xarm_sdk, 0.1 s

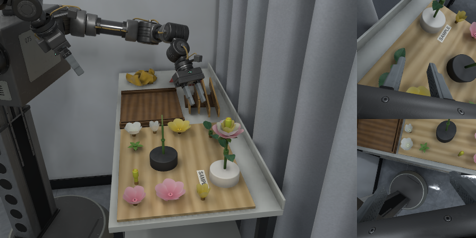R 348 -176 398, 24 36 -90, 70 -70 -10, 110. L 694 67 181, 46 -52 -72, -73 -68 3, 39. Camera 861 -1044 766, -18 84 -51, 98 21 -1
right.set_servo_cartesian([347.8, -175.5, 398.4, -173.7, -25.1, 42.3])
right.set_gripper_position(850)
left.set_servo_cartesian([693.5, 66.6, 181.2, 177.9, -44.3, -45.6])
left.set_gripper_position(302)

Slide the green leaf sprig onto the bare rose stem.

right.set_servo_cartesian([347.5, -175.2, 398.6, -173.7, -25.1, 42.3])
left.set_servo_cartesian([725.5, 76.3, 135.9, 179.0, -37.8, -45.3])
left.set_gripper_position(264)
